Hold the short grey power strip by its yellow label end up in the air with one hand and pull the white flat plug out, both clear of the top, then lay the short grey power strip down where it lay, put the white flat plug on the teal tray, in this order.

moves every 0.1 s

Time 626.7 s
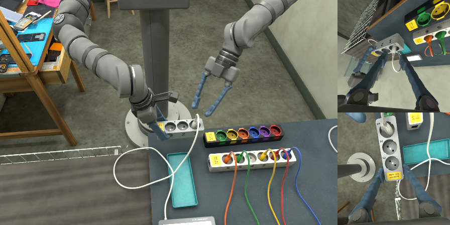C552 R496666363534594504512500401049e417608421 L526650371461577449579500439036e608570458

hold
R500499500
hold
L498504497
L494512493
L491518488500501500495
L489522486
L489520486500501500492
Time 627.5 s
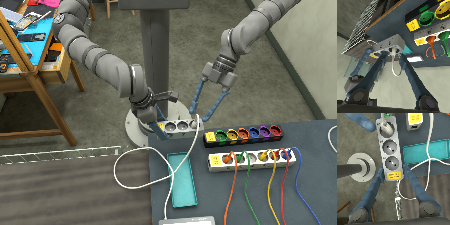C552 R496666363534594504512500401049e417608421 L524654368461577450579500438031e605573454

L491518489500500500500
L493513492
L496507495
hold
hold
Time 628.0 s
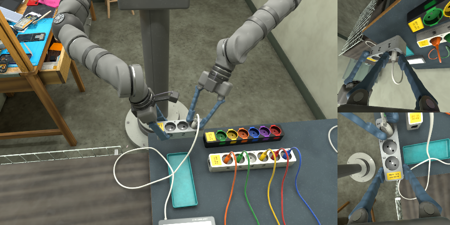C552 R496666363534594504512500401049e417608421 L521659365460577450579500438028e602576451

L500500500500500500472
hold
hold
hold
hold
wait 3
